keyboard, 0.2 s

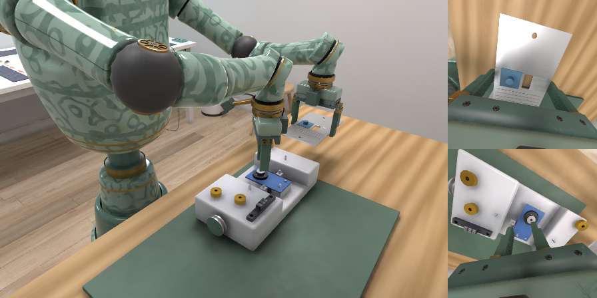R 92 390 609, 0 100 0, -2 0 100, 36. L 256 395 801, 0 100 0, 78 0 -62, 106. Base. Camera 513, 0 51 86, 100 0 0

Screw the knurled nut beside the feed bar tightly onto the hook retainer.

R> a13 r1 s22 q24 L> x11
